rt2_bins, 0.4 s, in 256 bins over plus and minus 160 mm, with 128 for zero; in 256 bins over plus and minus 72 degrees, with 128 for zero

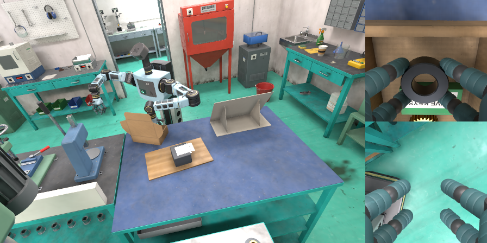R 421 -321 121, 17 4 -98, 26 -97 0, 30, tips 18 -23 131, 19 22 131, -19 23 131, -19 -23 131. L 352 263 65, 0 1 -100, 96 29 0, 28, tips 19 21 129, 19 -24 130, -19 -21 130, -19 19 129. Base. Camera 1082 1155 936, -62 -53 -58, -57 81 -13

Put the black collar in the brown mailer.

0 128 128 128 128 128 128 188 128 128 128 128 128 128 128 128 128 128 128 128 128 128 99 128 128 128 224 128 131 130 129 123 130 129 124 130 129 133 130 128 128 128
